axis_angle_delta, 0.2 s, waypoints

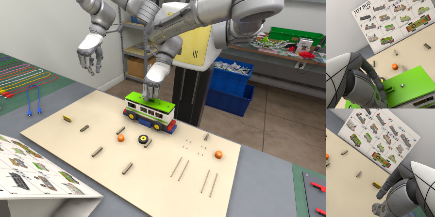R 471 -263 185, 0 0 -100, 100 0 0, 3, tips 16 37 134, 17 65 135, 7 47 80, -11 44 71. L 451 -5 126, 7 -7 -99, -99 -14 -6, 0, tips 18 -41 122, 20 -60 124, 7 -47 68, -11 -41 63. Base. Camera 943 293 505, -73 -35 -59, -47 88 6

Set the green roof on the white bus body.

right position: 0.0 -0.1 0.0; rotation: 0.29 0.17 -0.94 0.6; gripper: 0.2; thumb: 0.0 0.0 0.0; index: 0.0 0.0 0.0; middle: 0.0 -0.1 -0.1; ring: 0.0 0.0 0.0
left position: 0.0 0.1 -0.9; rotation: -1.00 0.01 0.00 1.3; thumb: 0.1 -0.8 -0.3; index: 0.1 0.9 -0.4; middle: 0.0 0.0 0.0; ring: 0.0 0.0 0.0
base: 0.0 0.0 0.0
